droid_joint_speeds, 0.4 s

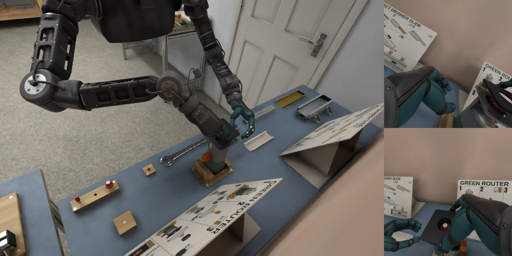R joints 53 33 -61 102 41 -55 76, 595 -3 231, 2 59 -81, 100 -4 0, 60, tips 15 -4 125, 14 97 126, 6 45 63, -11 43 56. L joints 7 28 -27 108 7 -34 95, 590 115 153, 45 -76 -47, -86 -51 -1, 30, tips 15 -24 125, 21 -69 125, 4 -69 125, -12 -70 122. Torso joints 411. Camera 890 -379 695, -54 46 -71, 58 81 9

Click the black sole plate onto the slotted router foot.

[-0.04, -0.01, -0.01, -0.03, -0.03, 0.04, -0.01, 0.53, 0.000, 0.000, 0.000, 0.000, 0.000, 0.000, 0.000, 0.000, 0.000, 0.000, 0.000, 0.000, 0.00, 0.00, 0.00, 0.00, 0.00, 0.00, 0.00, 0.69, 0.000, 0.000, 0.000, 0.000, 0.000, 0.000, 0.000, 0.000, 0.000, 0.000, 0.000, 0.000, 0.000]
